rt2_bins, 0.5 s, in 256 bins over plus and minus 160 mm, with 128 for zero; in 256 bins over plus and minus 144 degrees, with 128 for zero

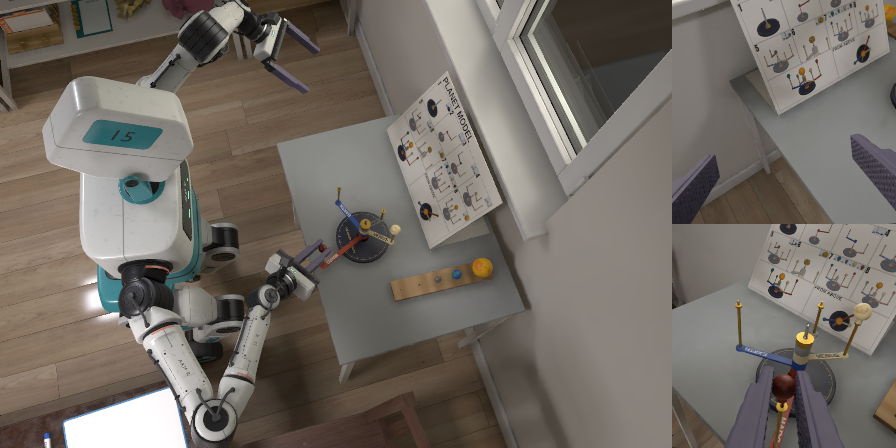R 455 -106 192, 61 59 -53, 68 -73 -2, 21. L 482 402 266, 69 -27 -68, -33 -94 4, 128. Base. Camera 387 -583 1646, 7 35 -93, 99 -14 3

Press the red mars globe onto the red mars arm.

0 129 128 118 128 129 128 255 128 128 128 128 128 128 0 128 128 128
